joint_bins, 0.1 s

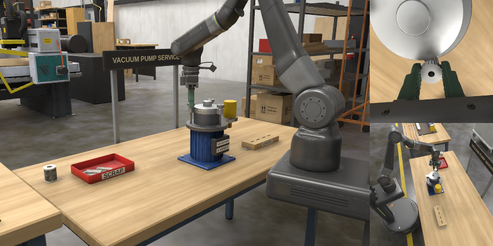R joints 7 38 80 0 62 138, 569 -129 248, 0 0 -100, -57 82 0, 27. Torso joints 474. Base. Camera -97 1036 514, 50 -83 -25, -86 -51 0

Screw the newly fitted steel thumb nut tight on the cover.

128 128 128 128 128 163 86 128 128 128 128
